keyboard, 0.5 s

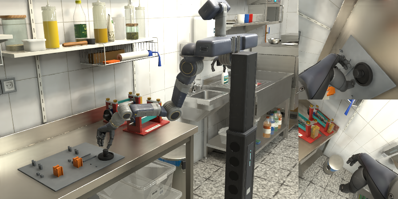R 497 407 2286, 0 100 0, -77 0 64, 70, tips 15 4 124, 24 89 126, 6 89 125, -10 41 65, -22 39 59. L -267 686 1616, -22 94 -26, 76 -1 -65, 40, tips 16 -19 124, 24 -75 126, 7 -74 125, -10 -40 66, -21 -39 60. Base. Camera 768, -1 26 97, 100 3 0

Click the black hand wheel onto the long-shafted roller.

L> d2 f1 w1
